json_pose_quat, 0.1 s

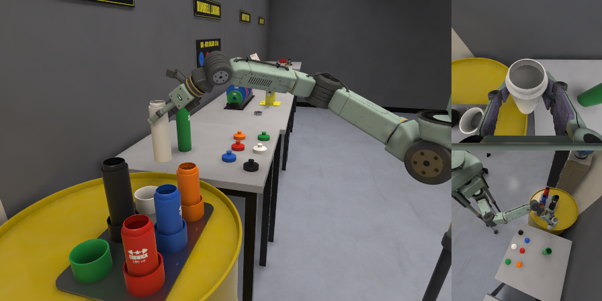R 959 203 213, 76 22 -61, 28 -96 0, 54. Base. Camera 342 811 452, 48 -79 -39, -85 -52 0
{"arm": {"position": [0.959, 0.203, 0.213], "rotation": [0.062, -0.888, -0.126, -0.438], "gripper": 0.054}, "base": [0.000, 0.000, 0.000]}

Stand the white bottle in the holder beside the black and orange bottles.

{"arm": {"position": [0.933, 0.249, 0.223], "rotation": [0.077, -0.883, -0.157, -0.435], "gripper": 0.040}}
